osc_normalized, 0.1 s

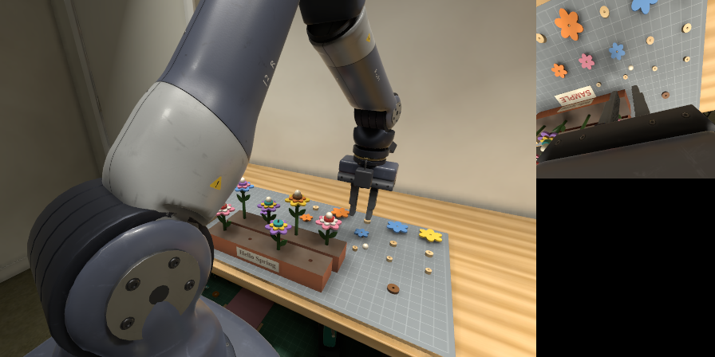R 520 -108 116, -1 1 -100, -1 -100 -1, 25. Base. Camera -31 -192 421, 79 47 -39, 50 -86 -1

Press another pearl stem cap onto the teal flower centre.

[0.026, -0.027, -0.085, 0.000, 0.000, 0.000, 0.55, 0.000, 0.000, 0.000]
